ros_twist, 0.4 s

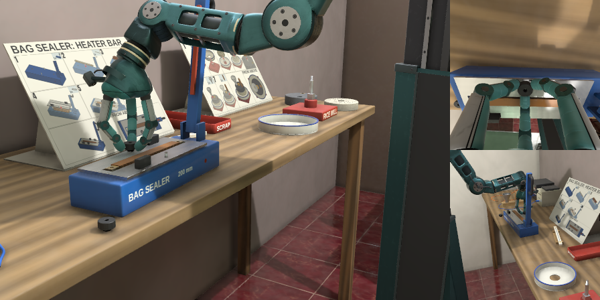R 420 -305 84, 0 -1 -100, -99 -14 1, 23, tips 0 -20 152, 17 10 152, -16 9 152. Base. Camera 676 641 326, -42 -87 -26, -90 44 0

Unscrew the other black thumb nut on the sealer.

twist: {linear: {x: 0.001, y: -0.001, z: 0.000}, angular: {x: -0.01, y: 0.00, z: 2.07}}
gripper: {position: 0.008}
thumb: {thumb_x: 0.000, thumb_y: 0.006, thumb_z: -0.002}
index: {index_x: -0.007, index_y: -0.004, index_z: -0.003}
middle: {middle_x: 0.003, middle_y: -0.003, middle_z: -0.002}
cmd_vel: {linear: {x: 0.000, y: 0.000}, angular: {z: 0.000}}
